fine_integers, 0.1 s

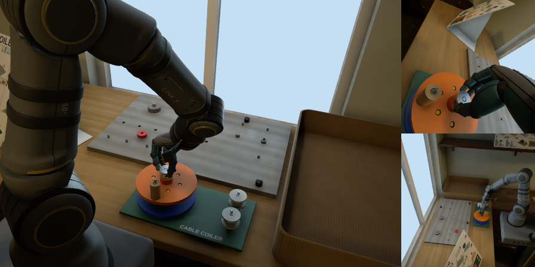R 347 -41 109, 0 1 -100, 50 87 1, 22, tips 13 21 105, 21 54 106, 5 56 105. Base. Camera -192 -300 613, 78 26 -56, 34 -94 4
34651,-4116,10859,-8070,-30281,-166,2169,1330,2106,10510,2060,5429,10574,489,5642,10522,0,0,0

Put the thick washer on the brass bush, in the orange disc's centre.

34679,-4126,9666,-8063,-30285,-156,671,1330,2954,10348,1917,5031,10475,566,5232,10434,2,4,0
